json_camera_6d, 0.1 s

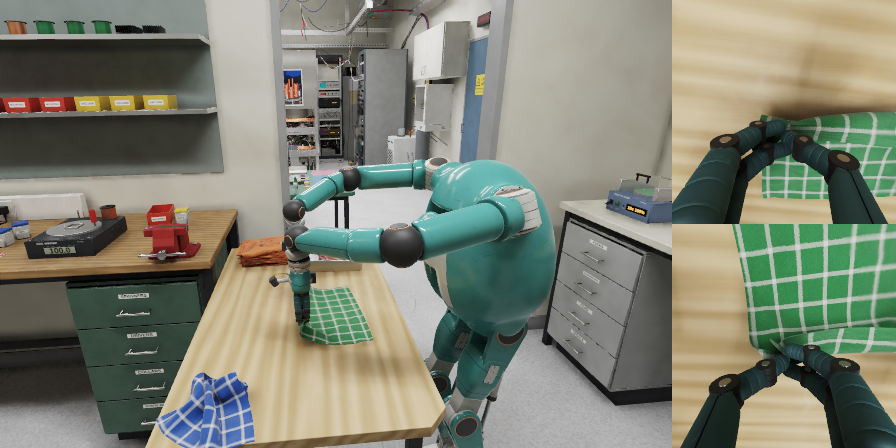R -130 180 1292, 2 95 32, 15 31 -94, 0, tips 0 -3 141, 12 9 145, -12 5 144. L -94 258 1073, 2 95 33, -14 -32 94, 0, tips 0 5 142, 12 -7 144, -12 3 140. Base. Camera 668, -2 -95 -32
{"right": {"position": [-0.130, 0.180, 1.292], "rotation": [0.988, -0.066, 0.137, 0.151, 0.311, -0.939], "gripper": 0.000, "thumb": [0.000, -0.003, 0.141], "index": [0.012, 0.009, 0.145], "middle": [-0.012, 0.005, 0.144]}, "left": {"position": [-0.094, 0.258, 1.073], "rotation": [-0.990, 0.067, -0.125, -0.140, -0.320, 0.937], "gripper": 0.000, "thumb": [0.000, 0.005, 0.142], "index": [0.012, -0.007, 0.144], "middle": [-0.012, 0.003, 0.140]}, "base": [0.000, 0.000, 0.000]}

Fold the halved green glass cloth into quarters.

{"right": {"position": [-0.127, 0.178, 1.292], "rotation": [0.988, -0.062, 0.138, 0.151, 0.311, -0.938], "gripper": 0.000, "thumb": [0.000, 0.017, 0.129], "index": [0.012, -0.013, 0.134], "middle": [-0.012, -0.013, 0.134]}, "left": {"position": [-0.091, 0.256, 1.073], "rotation": [-0.990, 0.063, -0.126, -0.140, -0.320, 0.937], "gripper": 0.000, "thumb": [0.000, -0.018, 0.127], "index": [0.012, 0.014, 0.134], "middle": [-0.012, 0.012, 0.135]}, "base": [-0.002, 0.000, 0.000]}
